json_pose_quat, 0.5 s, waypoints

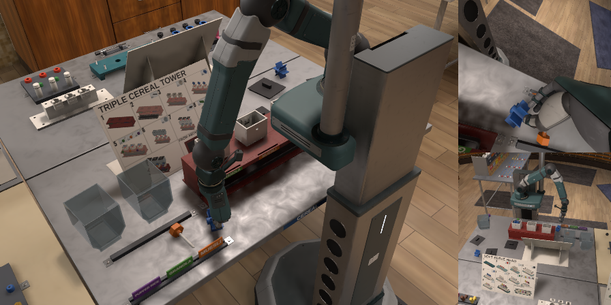R 110 411 903, 56 -18 -81, -77 25 -59, 16, tips 15 31 124, 21 62 126, 4 62 125. Base. Camera -570 828 1811, 62 -43 -66, -60 -80 -4
{"arm": {"position": [0.110, 0.411, 0.903], "rotation": [0.183, -0.559, 0.769, -0.252], "gripper": 0.016, "thumb": [0.015, 0.031, 0.124], "index": [0.021, 0.062, 0.126], "middle": [0.004, 0.062, 0.125]}, "base": [0.000, 0.000, 0.000]}

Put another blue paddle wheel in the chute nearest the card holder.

{"arm": {"position": [0.121, 0.408, 0.859], "rotation": [0.179, -0.550, 0.775, -0.254]}}
